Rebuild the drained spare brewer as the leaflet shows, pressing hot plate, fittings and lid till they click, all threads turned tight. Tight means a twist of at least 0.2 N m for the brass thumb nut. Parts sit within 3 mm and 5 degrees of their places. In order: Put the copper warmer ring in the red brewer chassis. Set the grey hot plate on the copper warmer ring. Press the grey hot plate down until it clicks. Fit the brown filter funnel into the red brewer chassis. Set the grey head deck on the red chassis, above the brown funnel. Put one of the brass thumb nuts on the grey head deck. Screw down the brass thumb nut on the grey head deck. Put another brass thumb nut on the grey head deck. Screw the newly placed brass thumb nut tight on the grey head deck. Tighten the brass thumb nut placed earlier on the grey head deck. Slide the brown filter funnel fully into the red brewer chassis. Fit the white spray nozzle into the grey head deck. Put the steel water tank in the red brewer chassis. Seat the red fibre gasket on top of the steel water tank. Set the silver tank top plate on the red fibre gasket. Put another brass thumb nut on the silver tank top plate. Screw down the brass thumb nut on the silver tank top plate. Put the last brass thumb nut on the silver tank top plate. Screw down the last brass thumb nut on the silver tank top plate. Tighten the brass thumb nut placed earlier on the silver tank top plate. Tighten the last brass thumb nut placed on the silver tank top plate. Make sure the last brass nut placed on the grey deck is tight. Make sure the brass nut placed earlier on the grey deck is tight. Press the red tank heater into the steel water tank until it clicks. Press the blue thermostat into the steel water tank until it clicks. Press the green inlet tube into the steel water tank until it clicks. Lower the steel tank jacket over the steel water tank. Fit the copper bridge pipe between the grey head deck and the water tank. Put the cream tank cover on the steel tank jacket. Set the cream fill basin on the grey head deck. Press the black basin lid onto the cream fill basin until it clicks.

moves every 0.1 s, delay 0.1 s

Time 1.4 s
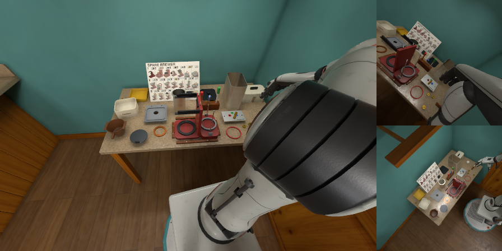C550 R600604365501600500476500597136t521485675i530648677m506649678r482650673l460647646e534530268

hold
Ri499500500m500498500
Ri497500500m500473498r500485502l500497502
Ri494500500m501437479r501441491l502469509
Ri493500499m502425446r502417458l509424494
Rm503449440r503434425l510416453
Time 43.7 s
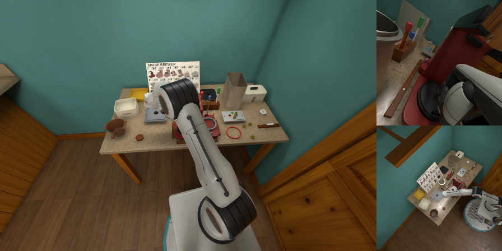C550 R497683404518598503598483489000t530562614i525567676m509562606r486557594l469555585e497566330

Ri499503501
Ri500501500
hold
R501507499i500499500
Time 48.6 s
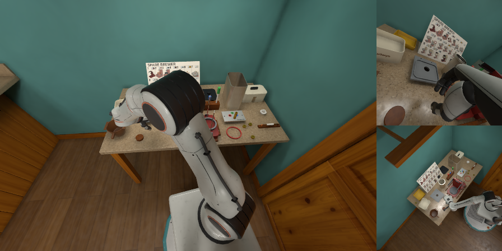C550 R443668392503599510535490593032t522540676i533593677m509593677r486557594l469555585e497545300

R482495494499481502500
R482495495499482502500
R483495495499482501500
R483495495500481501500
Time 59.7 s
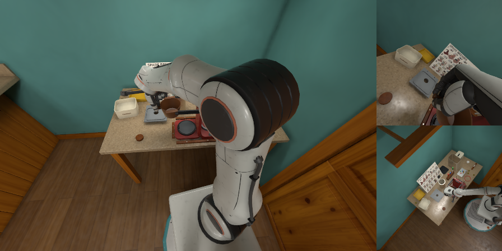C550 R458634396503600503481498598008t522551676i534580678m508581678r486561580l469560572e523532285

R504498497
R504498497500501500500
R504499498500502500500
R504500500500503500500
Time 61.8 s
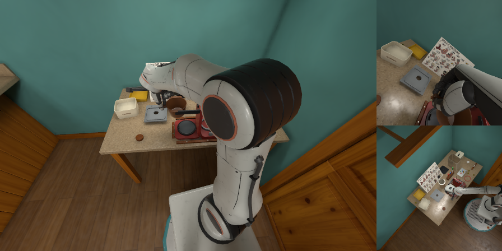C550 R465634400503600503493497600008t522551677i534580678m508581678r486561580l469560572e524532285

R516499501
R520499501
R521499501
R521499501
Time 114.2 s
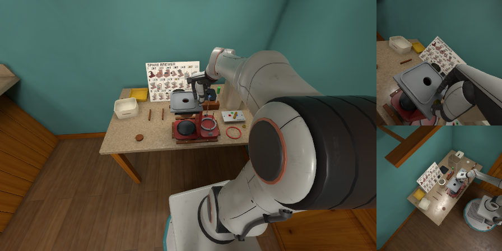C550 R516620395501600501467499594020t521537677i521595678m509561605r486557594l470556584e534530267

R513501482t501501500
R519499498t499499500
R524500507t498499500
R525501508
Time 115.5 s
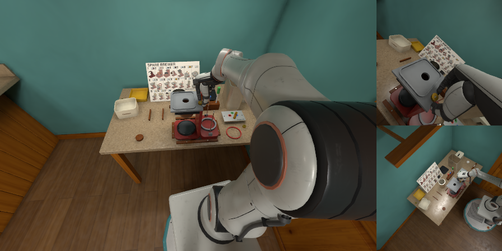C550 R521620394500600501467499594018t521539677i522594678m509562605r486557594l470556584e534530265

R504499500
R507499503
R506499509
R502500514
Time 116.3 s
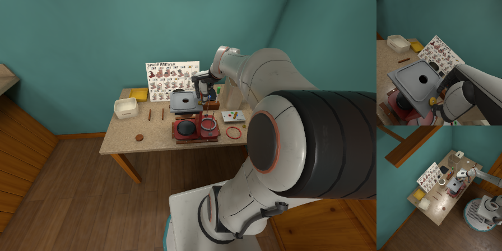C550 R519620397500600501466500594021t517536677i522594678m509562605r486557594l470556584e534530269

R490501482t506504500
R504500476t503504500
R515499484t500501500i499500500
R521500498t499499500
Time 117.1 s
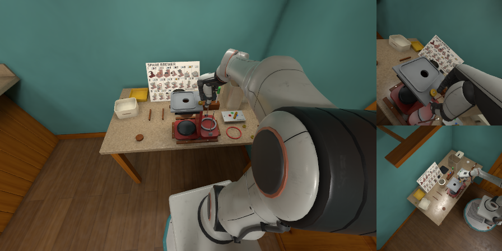C550 R525620393500600501467499594018t522539677i521594678m509562605r486557594l470556584e534530263

R484499514
R479499499
R478498492
R479500490
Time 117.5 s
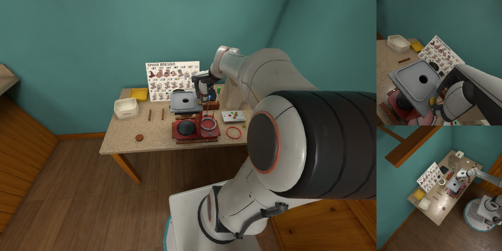C550 R519620397500600500466500594021t517536677i521594678m509561605r486557594l470556584e534530268

R490501482t505504500
R504501475
R515500483t500501500
R521500499
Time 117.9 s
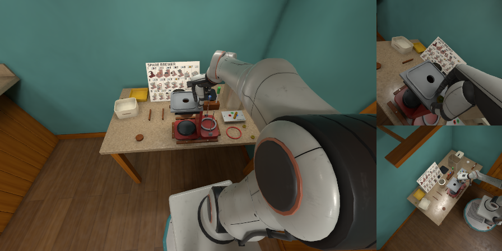C550 R517620390500600502467499594017t522539677i521594678m509561605r486557594l470556584e535530261

R523500508t499499500
R523502510
R510502517
R495501524
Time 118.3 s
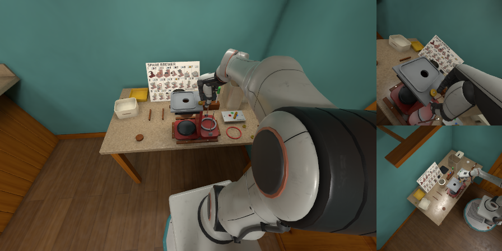C550 R525620393500600501467499594018t521539677i522594678m509562605r486557594l470556584e534530263

R484499515
R480499500
R478498492
R479499489
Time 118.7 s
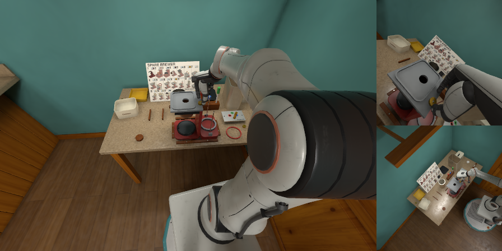C550 R519620397500600500466500594021t517536677i522594678m509561605r486557594l470556584e534530269

R490501482t505504499
R504501476
R515500484t501501500
R521500498
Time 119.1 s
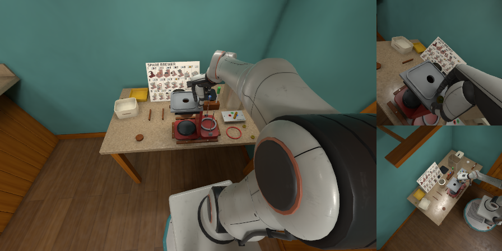C550 R517620390500600501467499594017t522539676i522594678m509561605r486557594l470556584e535530261

R523500508t499500500
R524501509
R513502509
R498501509
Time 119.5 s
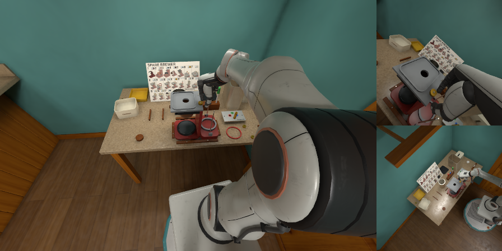C550 R526620392500600501467499594017t521539676i522594678m509562605r486557594l470556584e534530262

R489499505
R486499500
R491499498
hold
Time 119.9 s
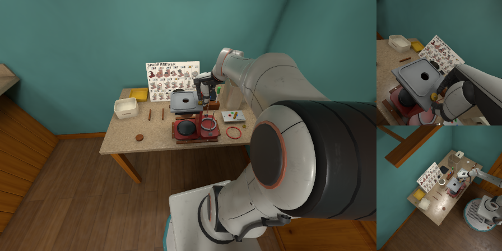C550 R521620394500600501467499594017t521539676i522594678m509562605r486557594l470556584e534530265

hold
hold
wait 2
R500497500
R500493500
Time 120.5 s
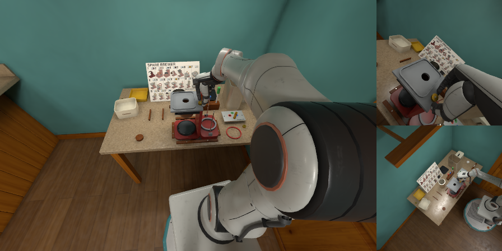C550 R521620394500600501467499594017t521539676i522594678m509562605r486557594l470556584e534530265

R500489499
R500487499
R501488500
R501491500
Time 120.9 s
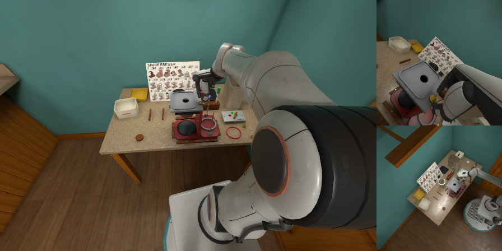C550 R521615394500600501467499594017t521539676i522594678m509562605r486557594l470556584e534530264

hold
hold
hold
R505499501t500496500i500503500
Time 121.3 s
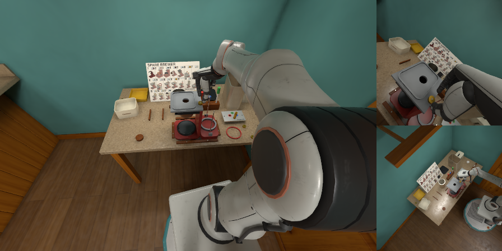C550 R521614394500600501467499594017t521539676i522594678m509562605r486557594l470556584e534530263

R512499503
R523499506
R533500509
R543500510
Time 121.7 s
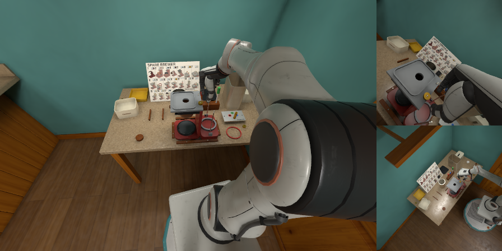C550 R528614396500600501467499594022t521535676i522597678m509562605r486557594l470556584e534530265

R550500509
R553500507
R553501505500500500500
R550506501
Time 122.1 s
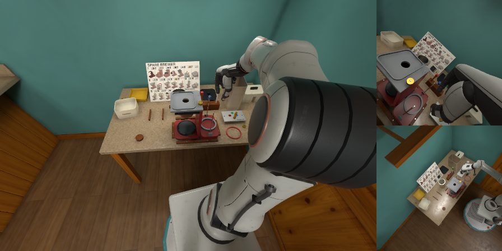C550 R549614400500600501466499594023t521535676i522597678m509562605r486557594l470556584e536530273

R547513499
R543521497
R540529495
R536535493
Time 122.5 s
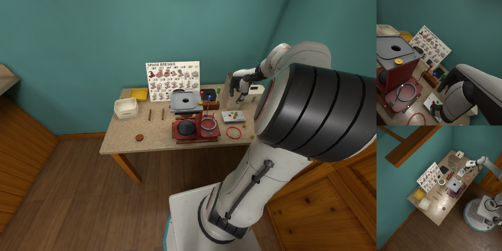C550 R569621400499600500466499594023t521535676i522597678m509562605r486557594l470556584e540531280

R533538493
R533540491
R533540490
R533539489
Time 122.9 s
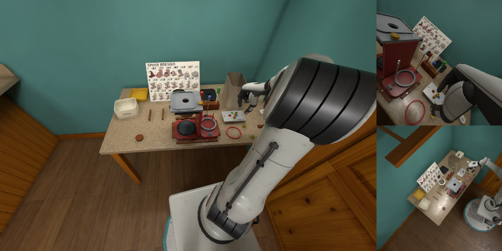C550 R584638396499600500466500594023t521535676i522597678m509562605r486557594l470556584e547533288

R533539488
R533539486
R532538486
R530539485
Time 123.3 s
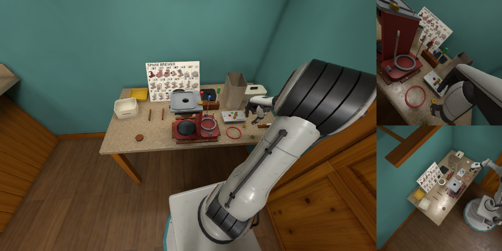C550 R599656391499600500466500594023t521535676i522597678m509562605r486557594l470556584e557537295

R527538486
R522535488
R516531491
R508522495
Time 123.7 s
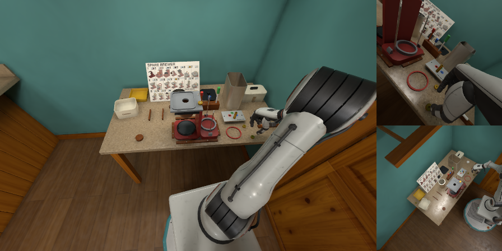C550 R610672386499600500466500594023t521535676i522597678m509562605r486557594l470556584e568543300

R503514497
hold
R499501499
hold
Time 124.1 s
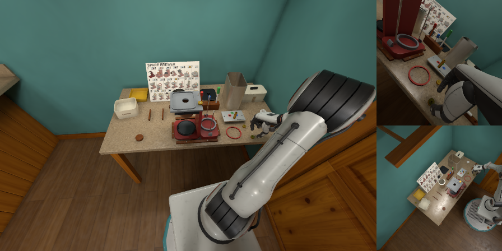C550 R612678385500600500466500594023t521535676i522597678m509562605r486557594l470556584e572546303

hold
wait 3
R498499500
hold
hold
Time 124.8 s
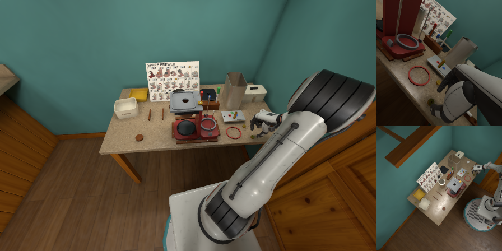C550 R612677386500600500466500594023t521535676i522597678m509562605r486557594l470556584e571546303

hold
R500504499
R501509499
R501516500499501500500
R501519500
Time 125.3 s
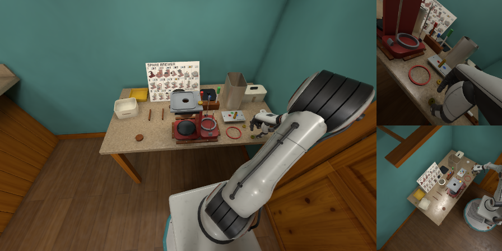C550 R612679385500600500466500594023t521535676i522597678m509562605r486557594l470556584e572547303

R500518499
R501514499
R500509499
R499505500
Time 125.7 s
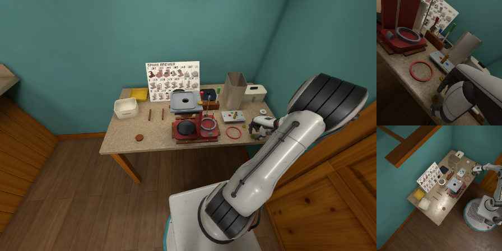C550 R612687385500600499467501594023t521535676i522597678m509562605r486557594l470556584e575550307

R499502500
hold
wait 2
R499500499
hold
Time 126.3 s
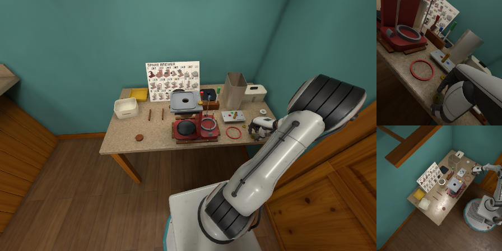C550 R612689386500600499467501594023t521535676i522597678m509562605r486557594l470556584e576551307

R499501499
hold
hold
R500500500
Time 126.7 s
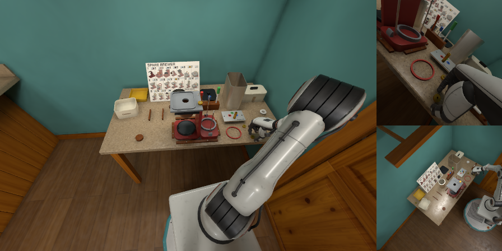C550 R612690386500600499467501594023t521535676i522597678m509562605r486557594l470556584e576551307

hold
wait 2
Rt500505500i499495500
R499499499
Rt500505500i500494500
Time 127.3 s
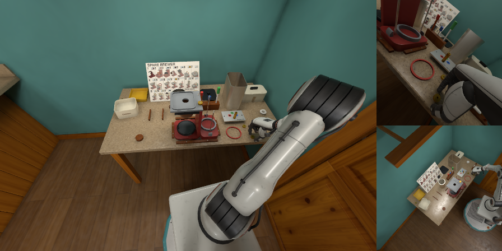C550 R613690386500600499467501594021t521536676i521596678m509562605r486557594l470556584e576551308

Rt500504500i501494500
Rt500503500i501494500
Rt500503500i501494500
Rt500504500i500494500
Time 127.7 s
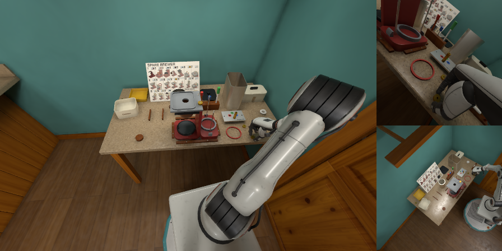C550 R612690386500600499467501594011t521542676i522588678m509561605r486557594l470556584e576551307

Rt500501500i500497499
Rt501506498i501494497m500500498r500501498l500500499
R499501499t501511497i502490496m500499495r500500496l500500496
Rt501513497i501489497m500499495r500500496l501501496
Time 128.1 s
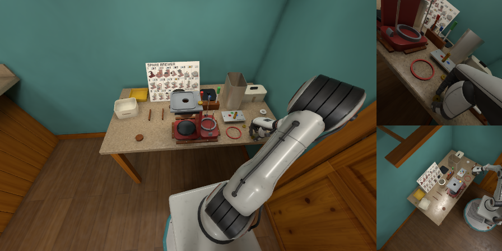C550 R612690386500600499467501594010t521542677i522585678m509562605r486557593l470556584e576551307

Rt501512497i501489497m500500495r500500496l501501496
R500500500m500500495r500500496l501501497
Rm500500496r500501496l500501497
Rm500500496r500501496l500501497
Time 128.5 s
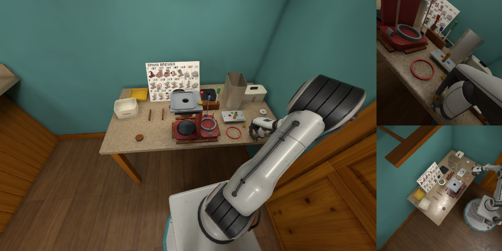C550 R612690386500600499467501594008t521544676i522585678m509561598r486557587l470557579e577551308

Rm500500496r500501496l500501497
Rm500500496r499501496l500501497
Rm500501496r499501497l500501497
hold
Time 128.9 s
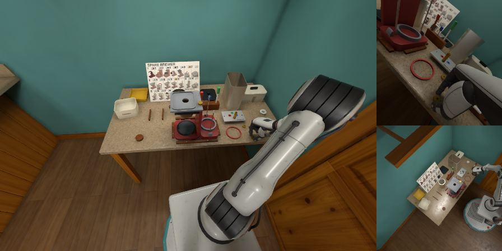C550 R613690386500600499467501594008t521544676i522585678m510562593r486558582l470558575e577552308

R499499499m500502498r500502498
R499496499
R498490500
R494483502
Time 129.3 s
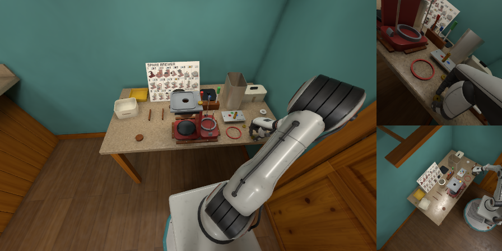C550 R612690385500600499467501594009t521544676i522585678m510564590r486560580l469559573e576551307

R487476503
R479471505
R471467508
R463468511
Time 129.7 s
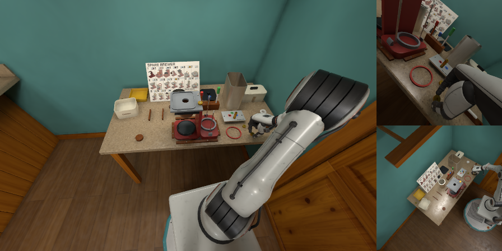C550 R607680387500600500467500594009t521544676i522585678m510564590r486560580l469559573e570546304

R459468512
R458469512
R458468512
R458468512
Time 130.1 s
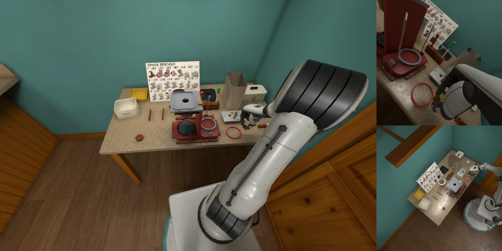C550 R591667392501600499467501594009t521544676i522585678m510564590r486560580l469559573e557539298

R458469512
R459469512
R459469512
R458469512500499501500
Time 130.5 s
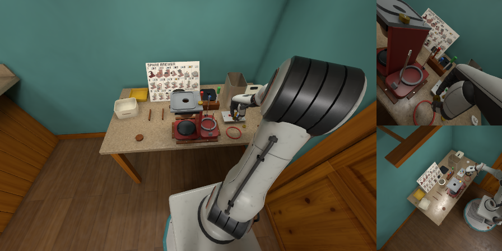C550 R572653397501600499467501594009t521544676i522585678m510564590r486560580l469559573e547534291

R459469512
R458468512
R458468512
R459469512
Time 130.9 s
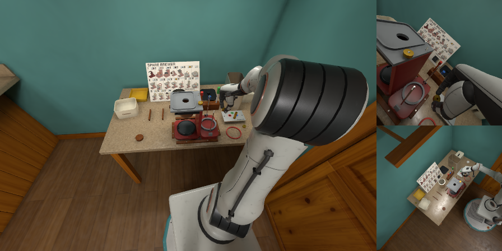C550 R554639403500600499467501594009t521544676i522585678m510564590r486560580l469559573e540532285

R459469512
R459469512
R459469512
R460472512
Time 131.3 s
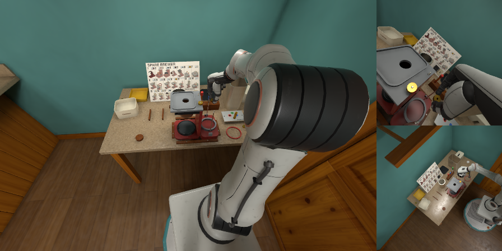C550 R536626408500600499467501594009t521544676i522585678m510564590r486560580l469559573e537531282

R464477510
R471484508
R481492505
R489498503
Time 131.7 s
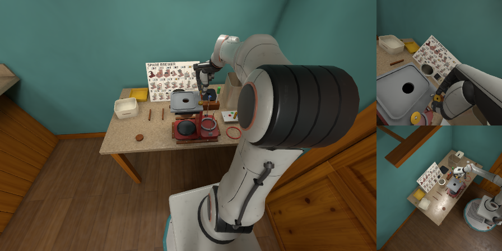C550 R521616413500600499467501594009t521544676i522585678m510564590r486560580l469559573e535531283

R495500501
R499500500
hold
hold
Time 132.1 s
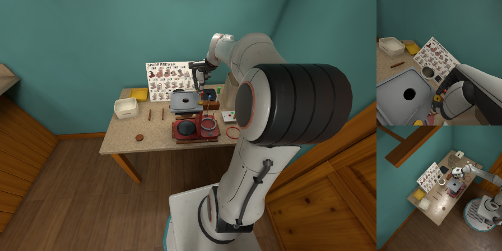C550 R517616414500600499467500594009t521544676i522585678m510564590r486560580l469559573e534531284

hold
hold
hold
R502499499
hold
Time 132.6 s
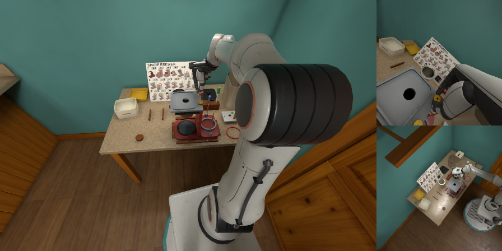C550 R517616414499600500467500594009t521544676i522585678m510564590r486560580l469559573e534531284

hold
hold
R500500499
R501501500500500499500
R501502500
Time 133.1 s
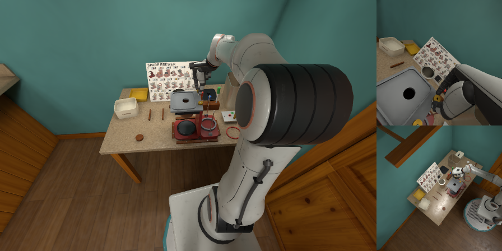C550 R518616414500600500467500594009t521544676i522585678m510564590r486560580l469559573e535531284

R501503500
R501504499
R501505499
R500499499
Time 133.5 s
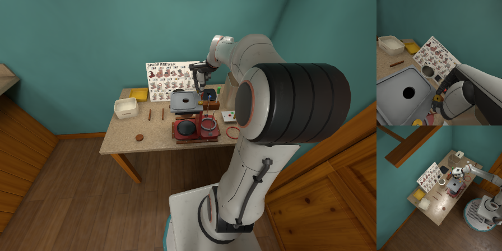C550 R518618414500600500467500594009t521544676i522585678m510564590r486560580l469559573e534532284

Rt503512497m500500499r499501499
hold
hold
hold
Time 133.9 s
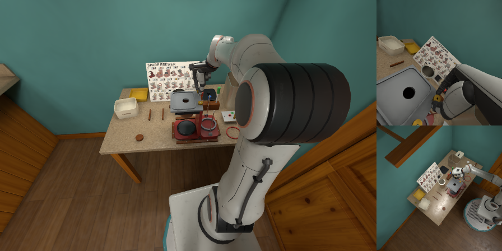C550 R518618414500600500467501594009t522544676i522585678m510564589r485561579l469559573e534532284

hold
hold
R501501499
R501503499
R501505499
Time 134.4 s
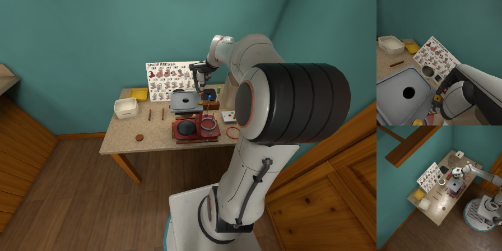C550 R518618414500600500467500594009t522544676i522585678m510564589r485561579l469559573e534532284

R500507499
R500499499500500500500
hold
hold
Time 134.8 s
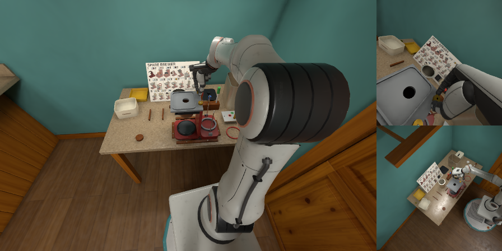C550 R518618414500600500467500594009t523544676i522585678m510564589r485561579l469559573e535532284

hold
Rt500512497
hold
hold
